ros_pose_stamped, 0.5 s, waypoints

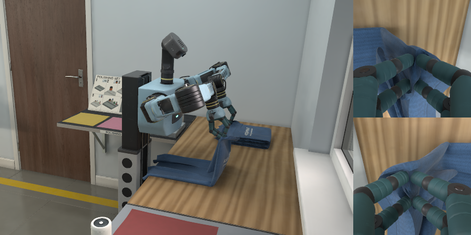R 357 -93 257, 37 0 -93, -93 0 -37, 0, tips 19 -10 129, 19 6 128, -19 7 129, -19 -7 129. L 358 119 258, 38 0 -92, 92 0 38, 0, tips 18 11 129, 19 -5 128, -19 -8 129, -19 7 129. Base. Camera 543 -1550 779, -26 92 -30, 96 28 5
right_pose: {position: {x: 0.3569, y: -0.0934, z: 0.2572}, orientation: {x: -0.694, y: 0.694, z: -0.136, w: 0.133}}
right_gripper: {position: 0.0000}
right_thumb: {thumb_x: 0.0186, thumb_y: -0.0104, thumb_z: 0.1294}
right_index: {index_x: 0.0186, index_y: 0.0057, index_z: 0.1284}
right_middle: {middle_x: -0.0186, middle_y: 0.0068, middle_z: 0.1287}
right_ring: {ring_x: -0.0186, ring_y: -0.0066, ring_z: 0.1292}
left_pose: {position: {x: 0.3580, y: 0.1187, z: 0.2579}, orientation: {x: 0.694, y: 0.693, z: 0.138, w: 0.136}}
left_gripper: {position: 0.0000}
left_thumb: {thumb_x: 0.0183, thumb_y: 0.0106, thumb_z: 0.1288}
left_index: {index_x: 0.0186, index_y: -0.0053, index_z: 0.1278}
left_middle: {middle_x: -0.0186, middle_y: -0.0079, middle_z: 0.1288}
left_ring: {ring_x: -0.0186, ring_y: 0.0074, ring_z: 0.1287}
base: {forward: 0.0000, left: 0.0000, turn_left: 0.000}

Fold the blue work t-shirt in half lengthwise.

right_pose: {position: {x: 0.3587, y: -0.0935, z: 0.2566}, orientation: {x: -0.694, y: 0.695, z: -0.135, w: 0.132}}
right_thumb: {thumb_x: 0.0187, thumb_y: 0.0097, thumb_z: 0.1183}
right_index: {index_x: 0.0186, index_y: -0.0215, index_z: 0.1105}
right_middle: {middle_x: -0.0186, middle_y: -0.0207, middle_z: 0.1099}
right_ring: {ring_x: -0.0186, ring_y: 0.0217, ring_z: 0.1101}
left_pose: {position: {x: 0.3598, y: 0.1186, z: 0.2573}, orientation: {x: 0.694, y: 0.693, z: 0.138, w: 0.135}}
left_thumb: {thumb_x: 0.0182, thumb_y: -0.0083, thumb_z: 0.1188}
left_index: {index_x: 0.0186, index_y: 0.0203, index_z: 0.1101}
left_middle: {middle_x: -0.0186, middle_y: 0.0204, middle_z: 0.1099}
left_ring: {ring_x: -0.0186, ring_y: -0.0206, ring_z: 0.1100}
base: {forward: -0.0373, left: 0.0000, turn_left: 0.000}
